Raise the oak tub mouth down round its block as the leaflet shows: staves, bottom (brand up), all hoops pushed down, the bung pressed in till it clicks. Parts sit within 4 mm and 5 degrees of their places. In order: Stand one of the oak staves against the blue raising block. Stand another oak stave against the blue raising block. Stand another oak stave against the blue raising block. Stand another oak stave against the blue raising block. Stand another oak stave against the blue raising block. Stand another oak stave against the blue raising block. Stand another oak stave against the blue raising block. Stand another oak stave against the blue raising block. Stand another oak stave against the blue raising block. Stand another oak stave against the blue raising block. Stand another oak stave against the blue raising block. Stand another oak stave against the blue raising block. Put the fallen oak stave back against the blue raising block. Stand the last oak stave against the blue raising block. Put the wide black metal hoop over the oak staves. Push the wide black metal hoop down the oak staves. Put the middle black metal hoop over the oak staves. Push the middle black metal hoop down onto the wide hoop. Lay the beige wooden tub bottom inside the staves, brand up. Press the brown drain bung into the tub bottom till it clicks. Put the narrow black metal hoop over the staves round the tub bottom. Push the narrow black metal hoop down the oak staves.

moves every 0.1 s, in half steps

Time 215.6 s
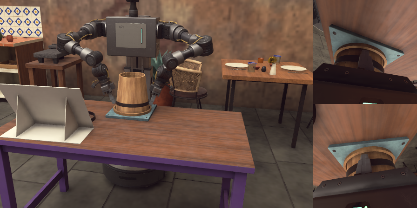C519 R435650670537593499505500600000e358563697 L490650668464593502495500400000e570561682

R502498494500494500500 L498496506498494502500
R502500496500494500500 L498498506500494500500
R502500498 L498500504500496500500
R500504498500498498500 L498504502
R498508500 L500508502
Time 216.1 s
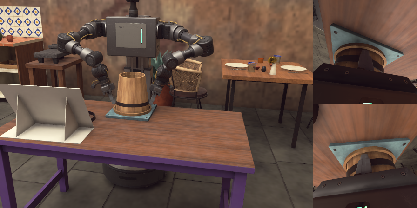C519 R435650669537593500501499600000e359562697 L490650669463593500499500400000e570561683

R496512500 L502512502
R496512500 L504514502
R496508500
hold
R496496500 L504496500
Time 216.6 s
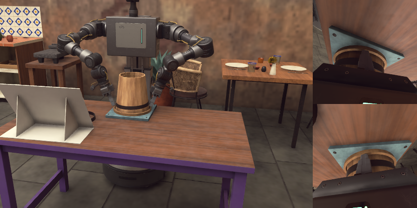C519 R434652669538593500501499600000e359564697 L490653669463593500499500400000e571563683

R494488500 L508490500
R496478500 L506480500
R500472500 L500474502
R502472502 L496470502
R502474502 L496472500
